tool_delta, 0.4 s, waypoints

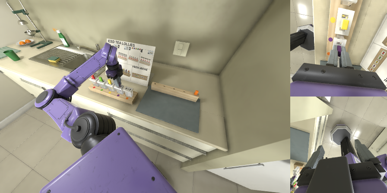R 361 246 -54, 0 100 0, 15 0 -99, 94. L -180 440 483, 0 100 0, 38 0 93, 12. Head 46 50. Camera 565, 0 77 64, 100 0 0

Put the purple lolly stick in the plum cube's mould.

R500499500 L500500501500500500523
